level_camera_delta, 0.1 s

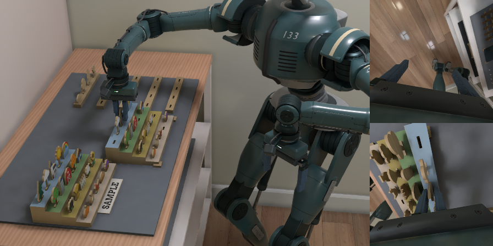R -229 1035 1704, 1 100 1, -99 1 15, 15. L 239 999 1320, 0 100 0, -64 0 77, 110. Base. Camera 1129, -1 53 85, 100 2 0

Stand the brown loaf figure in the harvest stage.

R500465500 L500500500 B500500500
